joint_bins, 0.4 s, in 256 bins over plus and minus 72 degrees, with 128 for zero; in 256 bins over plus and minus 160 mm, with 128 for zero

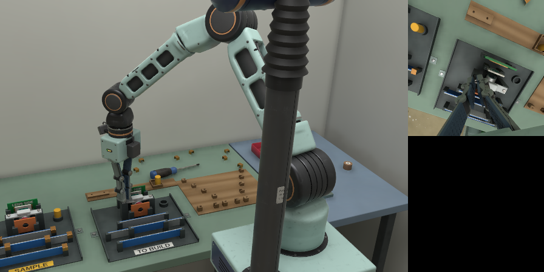R joints -12 36 30 102 -24 48 -165, 439 277 85, 0 0 -100, 61 -79 0, 7. Torso joints 382. Base. Camera -694 529 803, 83 -36 -43, -38 -92 3

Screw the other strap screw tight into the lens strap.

128 128 128 128 128 129 128 0 128 128 128 128
